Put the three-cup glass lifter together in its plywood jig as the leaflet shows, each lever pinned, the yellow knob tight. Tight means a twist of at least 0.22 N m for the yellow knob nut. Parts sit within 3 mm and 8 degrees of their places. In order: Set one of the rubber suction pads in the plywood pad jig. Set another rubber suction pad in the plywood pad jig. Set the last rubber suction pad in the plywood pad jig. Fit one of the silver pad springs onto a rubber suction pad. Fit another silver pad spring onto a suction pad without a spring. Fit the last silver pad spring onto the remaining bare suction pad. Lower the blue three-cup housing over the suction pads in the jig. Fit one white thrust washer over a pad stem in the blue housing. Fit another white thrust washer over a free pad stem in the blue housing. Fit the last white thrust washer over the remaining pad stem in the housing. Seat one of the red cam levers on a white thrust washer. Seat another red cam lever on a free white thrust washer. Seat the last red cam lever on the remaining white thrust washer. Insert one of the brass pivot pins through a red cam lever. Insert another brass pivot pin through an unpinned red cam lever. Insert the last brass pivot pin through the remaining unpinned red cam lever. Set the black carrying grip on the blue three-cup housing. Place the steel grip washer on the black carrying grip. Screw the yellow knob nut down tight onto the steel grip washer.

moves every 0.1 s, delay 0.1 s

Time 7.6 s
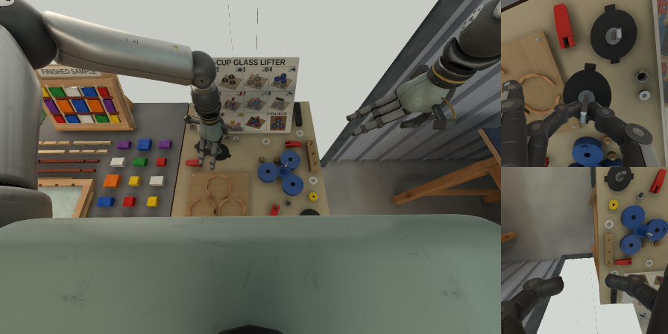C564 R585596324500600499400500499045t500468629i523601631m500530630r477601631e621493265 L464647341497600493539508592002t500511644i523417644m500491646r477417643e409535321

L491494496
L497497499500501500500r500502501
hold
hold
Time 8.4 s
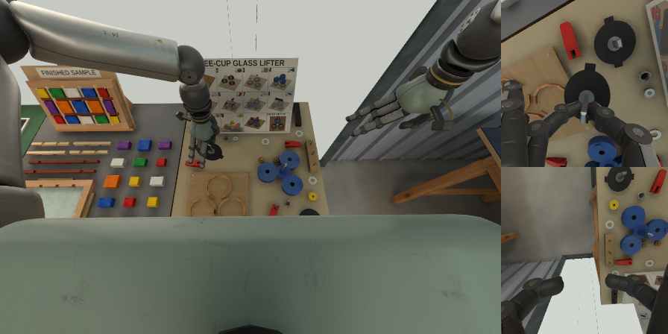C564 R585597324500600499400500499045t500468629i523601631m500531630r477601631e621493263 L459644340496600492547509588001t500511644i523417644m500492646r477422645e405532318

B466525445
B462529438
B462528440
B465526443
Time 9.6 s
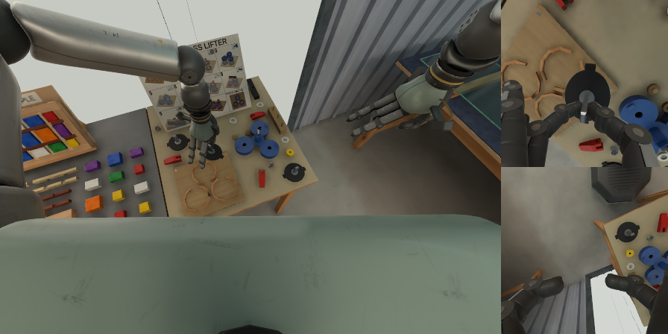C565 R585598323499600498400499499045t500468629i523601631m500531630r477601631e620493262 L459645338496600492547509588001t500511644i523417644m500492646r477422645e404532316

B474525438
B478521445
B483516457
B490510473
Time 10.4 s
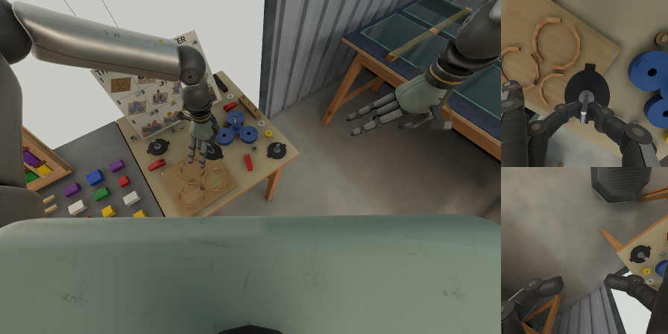C564 R585597325500600499400500499045t500468629i523601631m500531630r477601631e621493266 L459644340496600492547509588001t500511644i523417644m500492646r477422645e405533319

hold
hold
hold
hold
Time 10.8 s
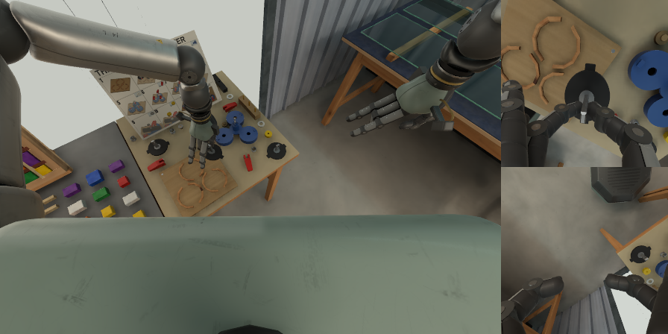C564 R585597324500600499400500499045t500468629i523601631m500531630r477601631e621493265 L459644340496600492547509588001t500511644i523417644m500492646r477422645e405532319

hold
hold
L490504495500505500500
L480510491500511500500
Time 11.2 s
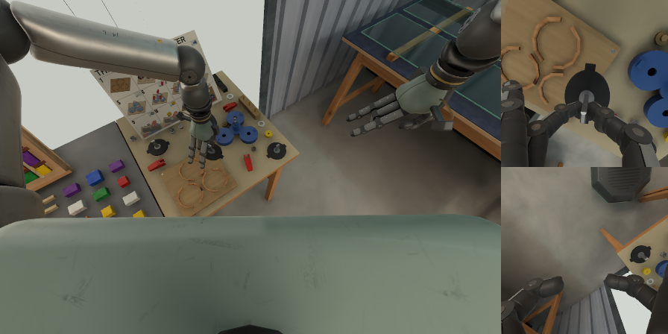C564 R585597325500600499400500499045t500468629i523601631m500531630r477601631e621493265 L459644340496600492547509588001t500511644i523417644m500492646r477422645e405532319

L469516488500517500500
L462520486501521500500e475511489
L459523485501522500500e466522484
L460523485500521500500e467527482
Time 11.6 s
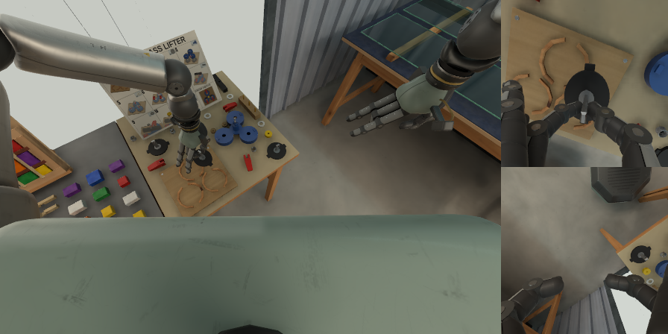C564 R585597325500600499400499499045t500468629i523601631m500531630r477601631e621493265 L448651336495600494566508575001t500511644i523417644m500492646r477422645e397535315

L472521489500515500500e478524487
L487517494500507500500e491521494
L496510498e499513499
Le500505500
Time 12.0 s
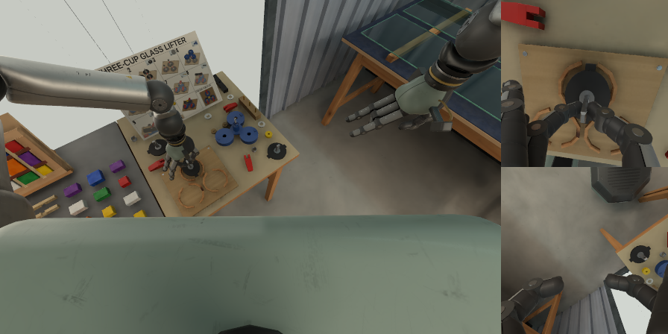C564 R586597325500600499400500499045t500468629i523601631m500531630r477601631e621493266 L436661331494600495581508558001t500511644i523417644m500492646r477422645e387546310

L501498500501500500500
hold
hold
hold
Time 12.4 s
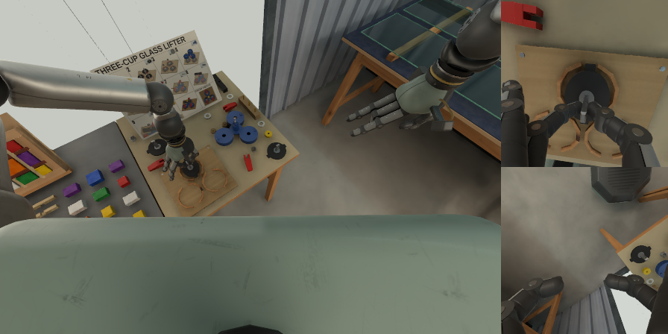C564 R585597325500600499400500499045t500468629i523601631m500531630r477601631e621493265 L436661331493600495581508558001t500511644i523417644m500492646r477422645e386547309

L500501499499499501500
L500504499498498501500
L500505499498498501500
L500504499
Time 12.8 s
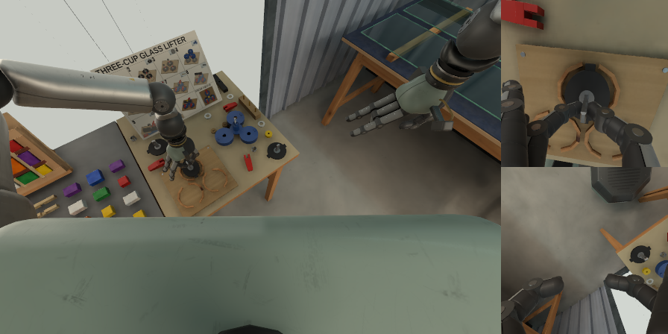C564 R585597325500600499400500499045t500468629i523601631m500531630r477601631e621493266 L436662332492600493580510559001t500511644i523417644m500492646r477422645e387547310

L499504499
L499504499
L500503499
L500503499
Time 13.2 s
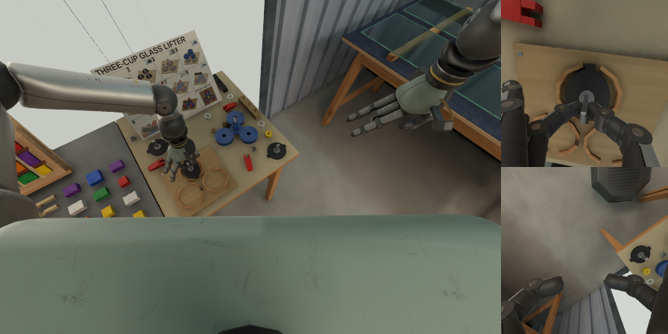C564 R585597325500600499400500499045t500468629i523601631m500531630r477601631e621493265 L436664331492599492579511560001t500511644i523417644m500492646r477422645e388549311

L500503499
hold
L500499499t500492497m500514493
hold
hold
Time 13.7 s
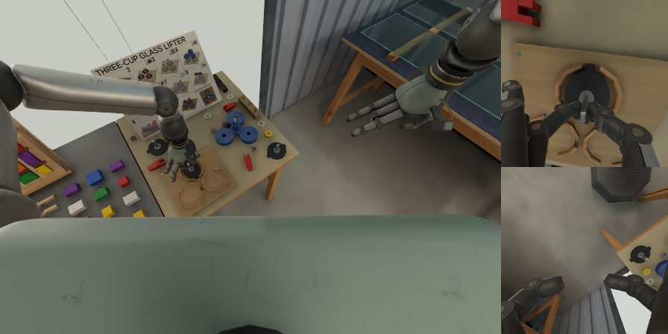C564 R585597325500600499400500499045t500468629i523601631m500531630r477601631e621493266 L436665332492599493580511560001t500511645i523417644m500492646r477422645e389549311

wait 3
Lt500495498i500496498m500509496
Lt500499500i500499500m500502500
Lt500501500m500499500
hold
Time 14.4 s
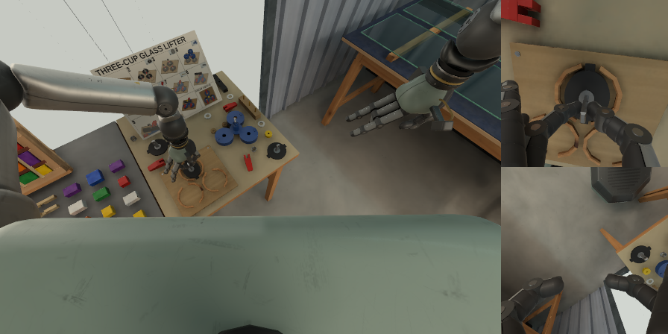C564 R585597325500600499400500499045t500468629i523601631m500531630r477601631e621493265 L436665332492599493580511560003t500511645i523416643m500491647r477422645e389549311

L499500499t500501499m500500499
Lt500502500m500500499
Lt500505500i500494496m500496500r500494497
Lt500507500i500493496m500493500r500486492
Lt500505500i500489493r500483490
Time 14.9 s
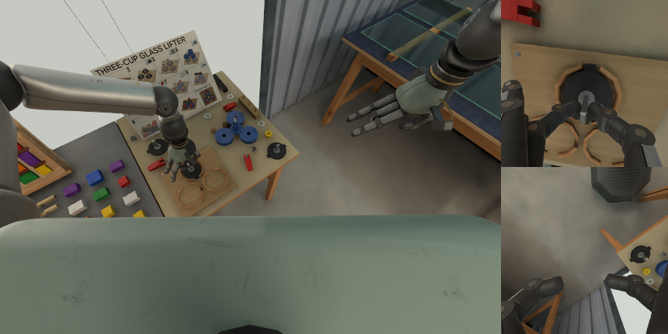C564 R585597325500600499400500499045t500468629i523601631m500531630r477601631e621493265 L436665332492599493580511560009t500515645i523417644m500488646r477419644e389549311

Li500484489m500497500r500484489
L499494499i500489492r500489492
L499479500500499500500r500493494
L494472503500494500500t500502500i500496497m500498500r500496496
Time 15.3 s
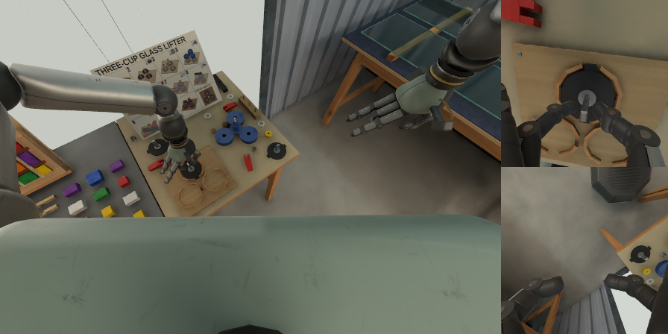C564 R585597325500600499400500499045t500468629i523601631m500531630r477601631e621493265 L436665332492599493580511560017t500518645i523405636m500483646r477402633e388549311

L483479510500484500500i500496497
L474490516500475500500i500496497r500496496
L468495520500469500500i500496496r500496496
L466496521500467500500i500496496r500496496
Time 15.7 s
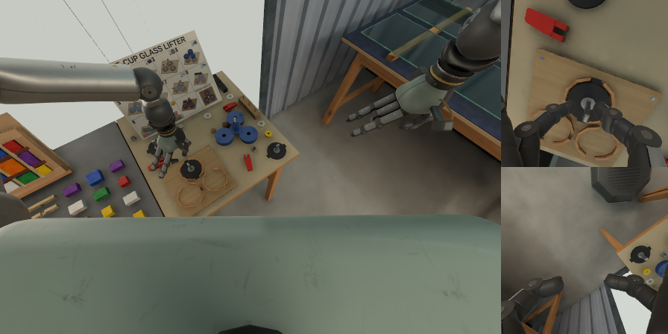C564 R585597325500600499400500499045t500468629i523601631m500531630r477601631e621493266 L428656337494599491560511580021t500520645i523401632m500482646r477401633e383545307

L466496521501467500500i500497497
L466496521501467500500
L466496520501467500500e494499494
L467495520501467501500r500496496e497500497
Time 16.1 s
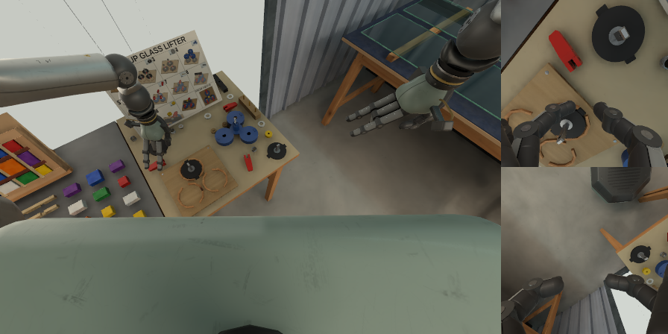C564 R585597325500600499400500499045t500468629i523601631m500531630r477601631e621493265 L415655346499599490520510597021t500520645i523398629m500481646r477402633e378546302

L467495521501467501500
L468497520500468501500
L471500518500472500500r500494494
L477506514501478500500
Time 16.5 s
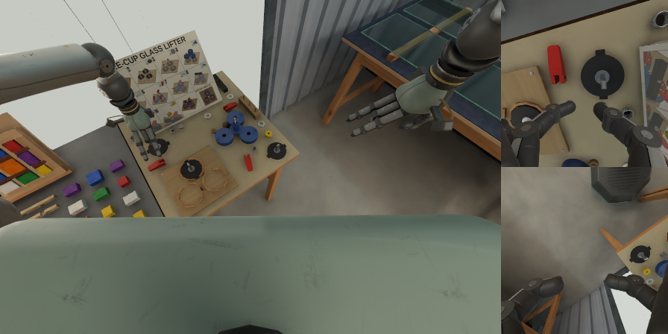C564 R585597325500600499400500499045t500468629i523601631m500531630r477601631e621493265 L401653355503600490471510595021t500520645i523398629m500481646r477402633e376547301

L487513507501487501500
L496514502r500496496
L500508499
hold
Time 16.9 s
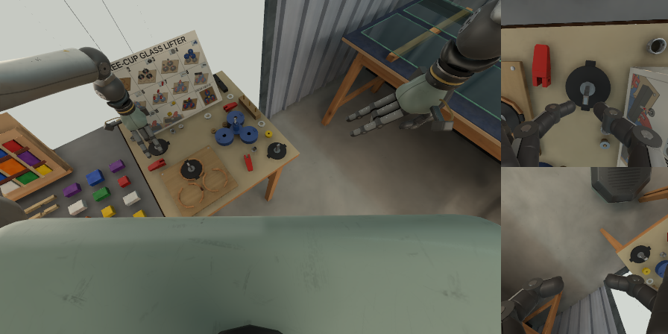C564 R586597325500600499400500499045t500468629i523601631m500531631r477601631e621493265 L394658360505600492451510586021t500520645i523398629m500481646r477401632e378551302

hold
L500499499
L500503499r500496496
L501513499500499500500
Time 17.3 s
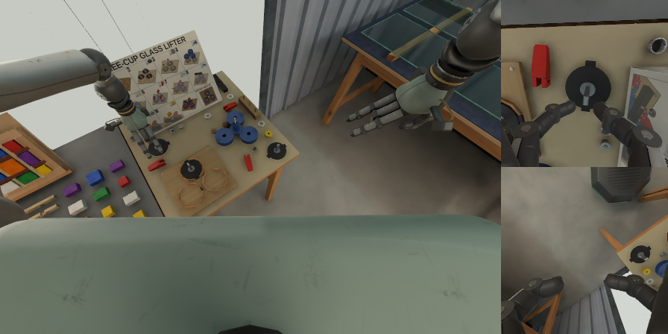C564 R585597325500600499400500499045t500468629i523601631m500531630r477601631e621493265 L394659360504600492451509587021t500520645i523398629m500481646r477402633e378551302

L501520499
L501520499501499500500
L500514499t500498500m500502500
L500507499t500496500m500504500
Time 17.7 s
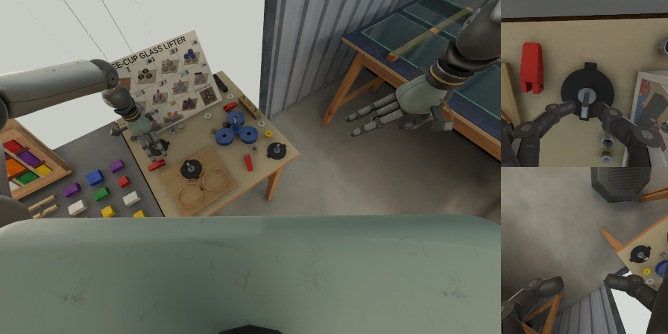C564 R585597325500600499400500499045t500468629i523601631m500531630r477601631e621493265 L395667360505600492450509586021t500520645i523398629m500481646r477402633e379555303

Lt500496500
Lt500496500m500504500
Lt500496500m500504500
Lt500496500m500504500
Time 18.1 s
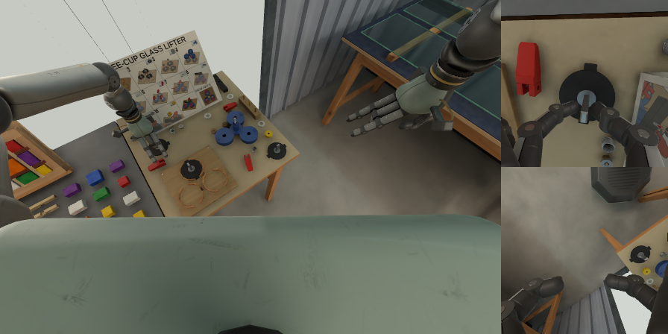C564 R585597325500600499400500499045t500468629i523601631m500531630r477601631e621493265 L395668360505600492450509586014t500517645i523398629m500485646r477402633e380556303

Lt500496500m500504500
Lt500496500m500504500
Lt500496500m500504500
Lt500499499m500503499r500496496
Lt500496498i500503503m500508496r500497498
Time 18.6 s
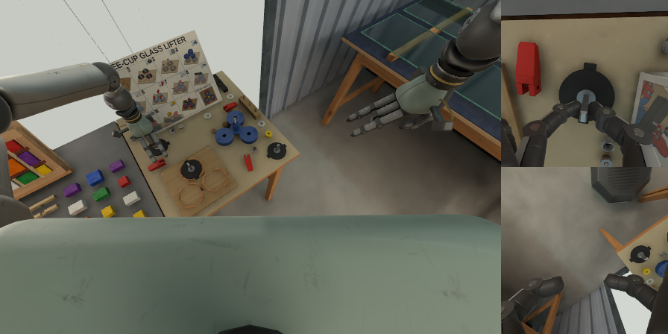C564 R585597325500600499400500499045t500468629i523601631m500531630r477601631e621493265 L395668360505600493450509586005t500512645i523398629m500489647r477402633e380556303

Lt500492496i500506505m500513494r500501501
L500497498t500491496i500506505m500513494r500504503
L500491498t500491496i500506505m500513494r500507506
L503484496500503500500i500506505r500507505
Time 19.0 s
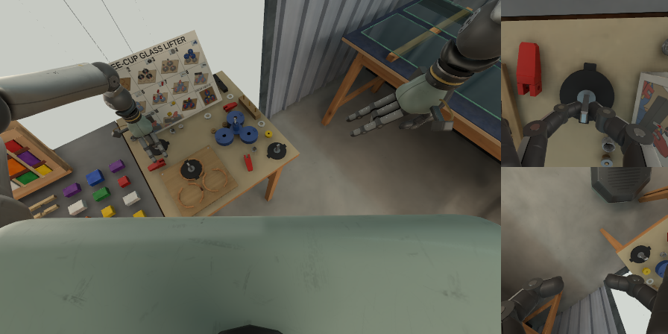C564 R585597325500600499400500499045t500468629i523601631m500531630r477601631e621493265 L395667359505600492450509586003t500512644i523403634m500491646r477404635e380556303

L509478489500508500500i500507505r500506504
L515473480500514500500i500507505
L520466473500519500500e486478489
Re498499503 L525466468500524500500i500505503e489477489
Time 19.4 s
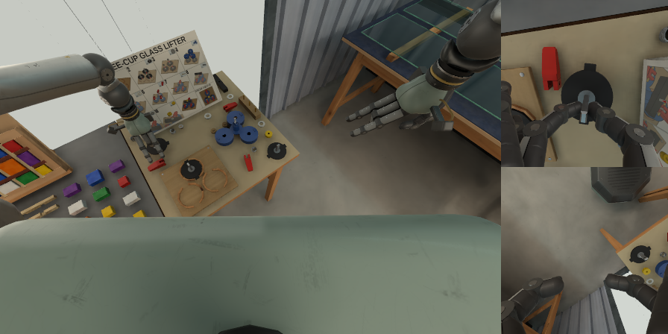C564 R585597324500600499400500499045t500468629i523601631m500531630r477601631e621493265 L398659355503600492460509591002t500511644i523410639m500491646r477414642e375551299

L530471463499528500500
L532481460499529500500
L534490459499531500500i500502501r500496497
L533497458499532500500
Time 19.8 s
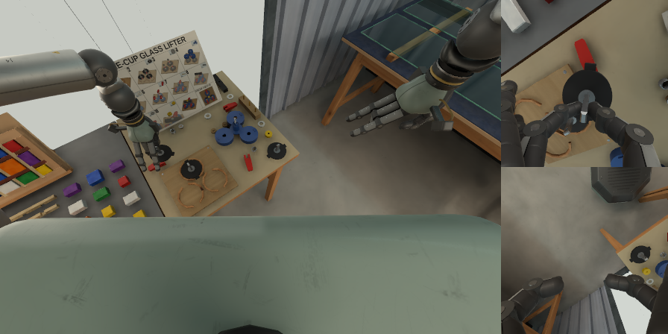C564 R586597325500600499400500499045t500468629i523601631m500531630r477601631e621493266 L410647340500600492499508600002t500511644i523415642m500491646r477415643e370543294

L535500456499533499500i500502501
L535504456500533499500
L533510458500532500500i500502501e512505515
L531517459499530500500e519508520
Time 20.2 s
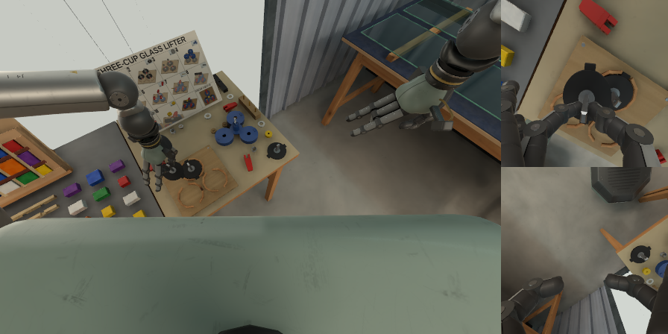C564 R585597325500600499400500499045t500468629i523601631m500531630r477601631e621493266 L427648319495600493552508585002t500511644i523417643m500492646r477416643e371543295

L528522463499527500500
L523524470500522499500i500502501r500495497
L515523481500513499500
L506517491500506500500
